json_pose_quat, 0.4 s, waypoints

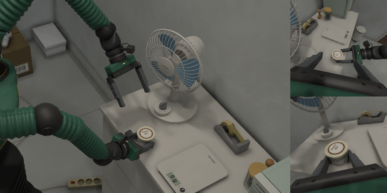R 620 216 839, 46 75 -48, 85 -53 1, 61. L 564 273 1010, 50 -42 -75, -64 -77 0, 110. Camera 692 -961 2271, -5 70 -71, 99 14 7
{"right": {"position": [0.620, 0.216, 0.839], "rotation": [0.247, -0.750, -0.419, -0.448], "gripper": 0.061}, "left": {"position": [0.564, 0.273, 1.010], "rotation": [0.119, 0.881, -0.319, 0.329], "gripper": 0.110}}

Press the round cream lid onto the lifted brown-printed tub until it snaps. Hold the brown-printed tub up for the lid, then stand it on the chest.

{"right": {"position": [0.620, 0.215, 0.837], "rotation": [0.247, -0.750, -0.419, -0.449], "gripper": 0.052}, "left": {"position": [0.560, 0.277, 1.013], "rotation": [0.121, 0.881, -0.320, 0.328]}}
